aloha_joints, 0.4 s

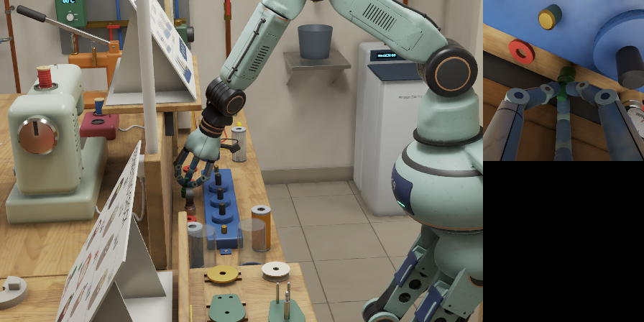R joints 6 42 100 -44 8 -42, 594 -89 20, 40 -15 -90, 20 98 -7, 10, tips 0 -13 147, 11 6 147, -11 7 147. Torso joints 291. Base. Camera 603 1614 747, -8 -93 -37, -100 9 -2
[0.097, 0.740, 1.748, -0.769, 0.146, -0.735, 0.07, 0.000, -0.013, 0.147, 0.011, 0.006, 0.147, -0.011, 0.007, 0.147, 0.291, 0.000, 0.000, 0.000]

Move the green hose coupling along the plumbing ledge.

[0.091, 0.671, 1.790, -0.672, 0.169, -0.828, 0.00, 0.000, -0.008, 0.145, 0.005, 0.002, 0.144, -0.004, 0.002, 0.143, 0.291, 0.000, 0.000, 0.000]
